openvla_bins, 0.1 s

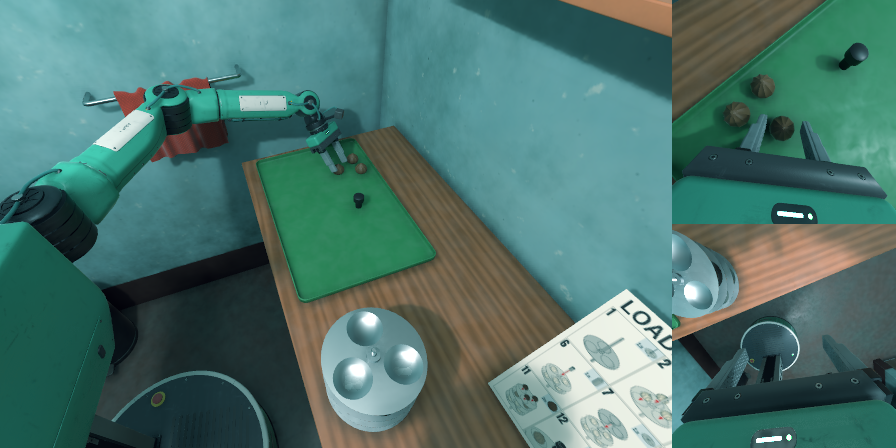R -46 295 281, 4 67 74, 16 73 -66, 110. L 7 -197 1069, 47 78 42, -55 63 -55, 50. Base. Camera 706, -4 -67 -74

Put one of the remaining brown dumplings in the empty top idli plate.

128 128 128 128 128 128 255 128 130 130 128 128 128 115 128 128 128
